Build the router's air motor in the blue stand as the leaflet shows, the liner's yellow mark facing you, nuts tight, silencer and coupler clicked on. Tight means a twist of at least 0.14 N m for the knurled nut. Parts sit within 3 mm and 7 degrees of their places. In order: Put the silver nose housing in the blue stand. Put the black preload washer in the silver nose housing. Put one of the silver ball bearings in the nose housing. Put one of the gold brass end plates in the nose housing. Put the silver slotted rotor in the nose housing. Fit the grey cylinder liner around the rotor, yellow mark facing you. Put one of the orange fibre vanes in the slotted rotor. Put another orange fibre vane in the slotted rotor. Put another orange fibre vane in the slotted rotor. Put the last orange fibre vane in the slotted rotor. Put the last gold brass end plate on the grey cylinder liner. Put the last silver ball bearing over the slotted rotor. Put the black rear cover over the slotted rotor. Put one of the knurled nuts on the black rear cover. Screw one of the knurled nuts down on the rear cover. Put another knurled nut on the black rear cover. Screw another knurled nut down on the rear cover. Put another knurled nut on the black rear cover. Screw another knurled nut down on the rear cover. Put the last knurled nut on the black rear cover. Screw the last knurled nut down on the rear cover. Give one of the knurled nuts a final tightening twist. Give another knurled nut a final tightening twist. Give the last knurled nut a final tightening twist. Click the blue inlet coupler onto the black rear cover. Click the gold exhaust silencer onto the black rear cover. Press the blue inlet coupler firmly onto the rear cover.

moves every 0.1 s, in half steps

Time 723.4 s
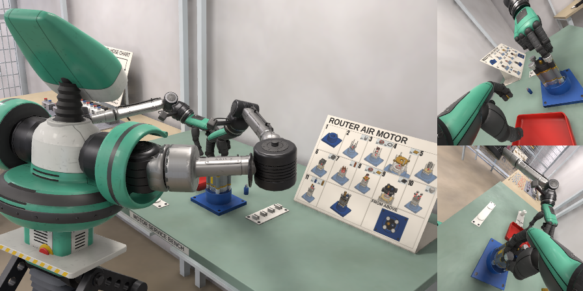C520 R498645599499600501440499580011t507534623i524558624m507563625r490543556l478542551e530604499 L493653647531594487414534537068t515495625i524412625m506412625r490460566l478461560e385622628

R503500505t499499499i500500499m500502500
R504498503t499499499i500501499m500503500
R502496502t500499499i500502499m500504500
R502490502t502493501i500506501m500508501r500499502l500499501
R502476502t506493502i500509502m499509501r500499504l500498504
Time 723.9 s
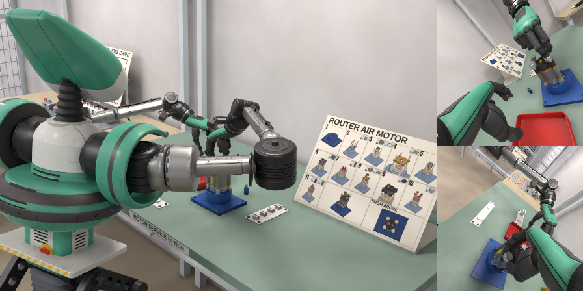C520 R499644600499600500440499580018t505531622i525561623m507567625r490542556l478542551e530604500 L493653647531594487414534537068t515495625i524412625m506412625r490460566l478461560e384622628

R501466506498494500500t507494502i500510502l500499503
R502474523498466500500t506497501i499505501m499500500r500499506l501499505e499484545
R503486539500440500500t504499501i499501501m500496500r500499505l501499504
R503494549500428500500i499499500r500499505l501499504
R504500552500426500500t502500500r500500502l500500502
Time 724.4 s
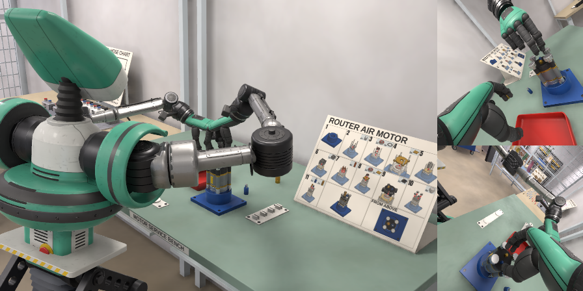C520 R499638607500600500415500552030t514525624i524569626m506570626r490540564l479539558e529602515 L493653647531594487414534537068t515495625i524412625m506412625r490460566l478461560e385622628

R505498550500426500500r500500502l500500502
R502500543500434500500l500500501
R499514524500462500500e476500559
R501530506
R502528498500498498500
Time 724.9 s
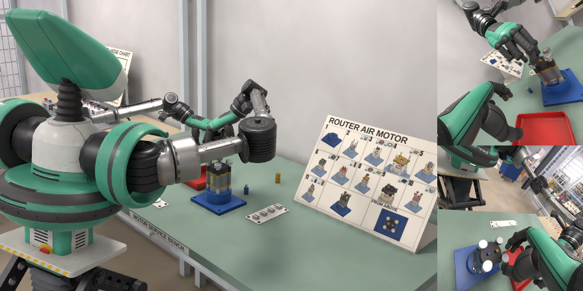C520 R500641616499600500400499510029t515525624i524569625m507569626r490540566l479539560e523603535 L493653647531594487414534537068t515495625i524412625m506412625r490460566l478461560e385622628

R500520498
R500510500
hold
hold
hold
